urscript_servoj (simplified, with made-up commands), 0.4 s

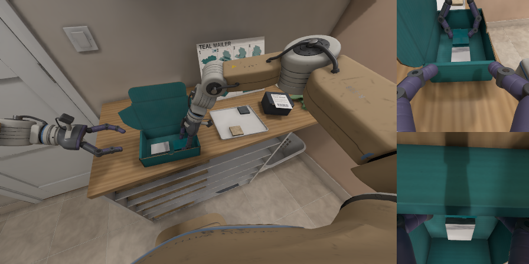R joints 100 14 -111 83 -50 16 -14, 442 -51 18, 1 37 -93, -100 3 0, 44, tips 0 -33 145, 0 28 145. L joints 80 50 -84 82 -45 47 136, 445 163 116, -4 -91 -42, -100 4 0, 62, tips 0 40 146, 0 -39 147. Torso joints 464. Base. Camera 100 -20 480, 63 -19 -76, -28 -96 0
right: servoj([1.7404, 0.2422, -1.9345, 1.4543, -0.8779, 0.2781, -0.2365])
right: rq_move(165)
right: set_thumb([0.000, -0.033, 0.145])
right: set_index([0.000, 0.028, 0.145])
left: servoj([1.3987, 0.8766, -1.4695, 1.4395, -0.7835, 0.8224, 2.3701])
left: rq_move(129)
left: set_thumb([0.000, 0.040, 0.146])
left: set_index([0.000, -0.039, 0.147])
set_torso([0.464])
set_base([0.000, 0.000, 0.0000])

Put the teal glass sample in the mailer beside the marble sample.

right: servoj([1.8118, 0.2808, -1.8989, 1.5116, -0.9271, 0.3125, -0.2101])
right: rq_move(196)
right: set_thumb([0.000, -0.022, 0.144])
right: set_index([0.000, 0.015, 0.143])
left: servoj([1.3985, 0.8776, -1.4688, 1.4417, -0.7832, 0.8214, 2.3707])
set_base([0.000, 0.000, -0.0001])
